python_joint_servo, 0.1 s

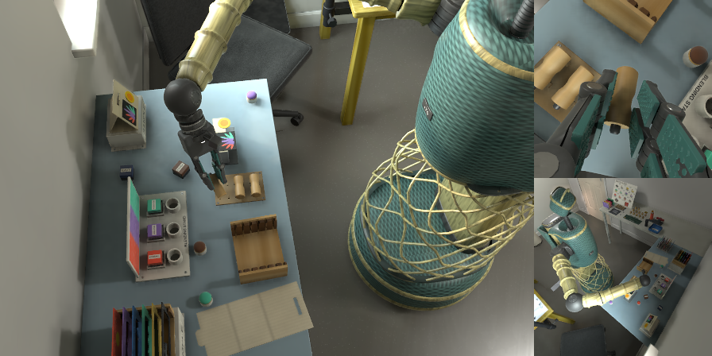R joints 100 27 79 88 123 67 -57, 780 64 107, -17 44 -88, 94 35 0, 24. Torso joints 536. Camera 763 769 1240, -9 -51 -85, -98 18 -1
arm.servo_j([1.744, 0.480, 1.371, 1.536, 2.144, 1.169, -1.003])
arm.gripper.move(0.024)
torso.move(0.536)

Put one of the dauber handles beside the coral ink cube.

arm.servo_j([1.764, 0.412, 1.353, 1.481, 2.109, 1.251, -1.095])
arm.gripper.move(0.018)
